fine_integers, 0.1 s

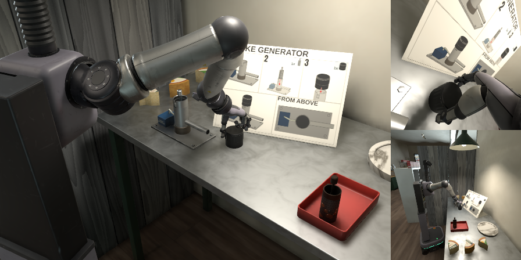R 461 -300 901, 0 0 -100, 83 -56 0, 73, tips 12 -3 105, 20 82 106, 5 83 105, -9 34 55. Base. Camera -528 -696 1563, 75 41 -52, 45 -89 -5
46105,-29954,90073,27716,14733,-46,7338,1214,-343,10458,1956,8242,10561,518,8267,10501,-872,3413,5535,0,0,0

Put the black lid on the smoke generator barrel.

46076,-29980,88793,27716,14733,-15,7354,1217,-364,10454,1954,8261,10557,513,8270,10578,-870,3413,5544,-2,17,-3
